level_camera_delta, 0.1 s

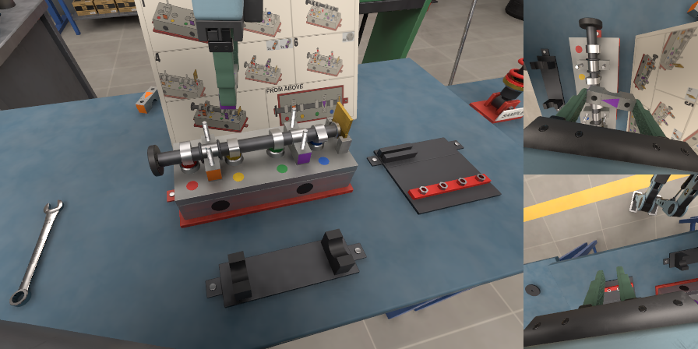R 358 193 107, 0 100 0, -97 0 -24, 22. L -45 191 328, -1 100 -1, -2 1 100, 78. Base. Head 8 51. Camera 1231, 0 78 63, 100 0 0

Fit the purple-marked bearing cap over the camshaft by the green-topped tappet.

R500500500500500500500 L551489491501488500490 B500500500
